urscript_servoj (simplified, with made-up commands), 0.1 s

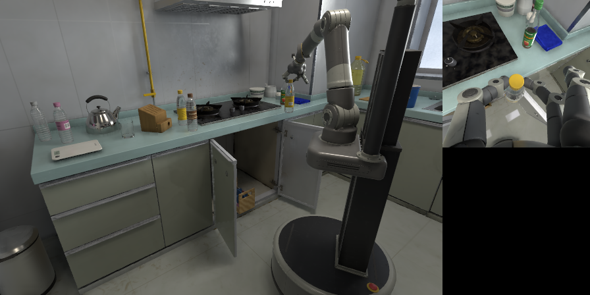R joints 52 14 -12 98 4 25 72, 388 -631 1051, 34 -63 -70, -86 -51 4, 23, tips 0 -24 175, 30 99 175, 0 22 177, -30 108 171. Torso joints 606. Base. Camera 83 1126 1290, 40 -83 -39, -90 -43 -3
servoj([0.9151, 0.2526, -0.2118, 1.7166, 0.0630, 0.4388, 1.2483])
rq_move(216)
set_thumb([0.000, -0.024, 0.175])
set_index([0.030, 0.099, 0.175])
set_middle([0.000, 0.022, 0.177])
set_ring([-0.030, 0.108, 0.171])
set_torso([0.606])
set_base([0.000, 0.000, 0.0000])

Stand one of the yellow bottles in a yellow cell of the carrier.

servoj([0.8965, 0.1975, -0.2119, 1.7957, 0.0524, 0.4516, 1.2357])
rq_move(241)
set_thumb([0.000, -0.001, 0.166])
set_middle([0.000, -0.015, 0.159])
set_base([0.000, 0.000, 0.0004])
